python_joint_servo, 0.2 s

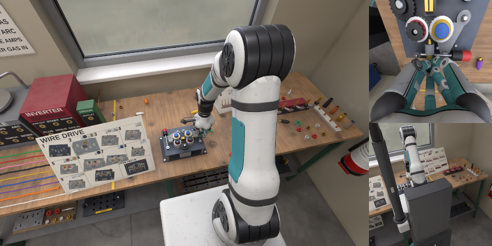R joints 5 27 121 -1 36 51, 481 -36 952, -8 0 -100, 57 -82 -5, 0, tips 0 -6 147, 10 -2 147, 1 3 149, -6 7 151, -8 -3 151. Torso joints 764. Base. Camera 15 169 1702, 59 -14 -80, -23 -97 0
arm.servo_j([0.082, 0.475, 2.116, -0.011, 0.629, 0.885])
arm.gripper.move(0.000)
arm.move_thumb(0.000, -0.006, 0.147)
arm.move_index(0.010, -0.002, 0.147)
arm.move_middle(0.001, 0.003, 0.149)
arm.move_ring(-0.006, 0.007, 0.151)
arm.move_little(-0.008, -0.003, 0.151)
torso.move(0.764)
base.move(0.000, 0.000, 0.000)

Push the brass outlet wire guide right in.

arm.servo_j([0.073, 0.476, 2.118, -0.008, 0.629, 0.891])
arm.gripper.move(0.052)
arm.move_thumb(0.000, 0.021, 0.126)
arm.move_index(-0.026, 0.009, 0.115)
arm.move_middle(-0.022, -0.031, 0.115)
arm.move_ring(0.022, -0.032, 0.114)
arm.move_little(0.037, 0.012, 0.114)
